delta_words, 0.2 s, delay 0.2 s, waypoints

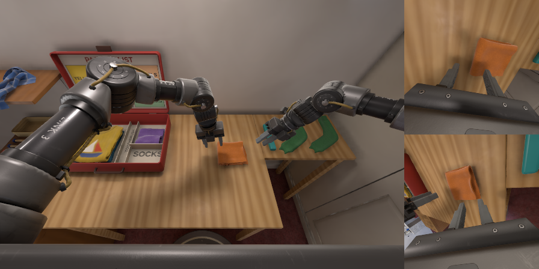R 258 561 400, -50 86 -1, 86 50 2, 29. L 51 592 410, 21 98 0, 98 -21 0, 56. Base. Head 0 52. Camera 691, 0 79 62, 100 0 0

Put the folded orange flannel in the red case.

R left 1 L right 28 down 33 away 2 tipaway 0 B500500500
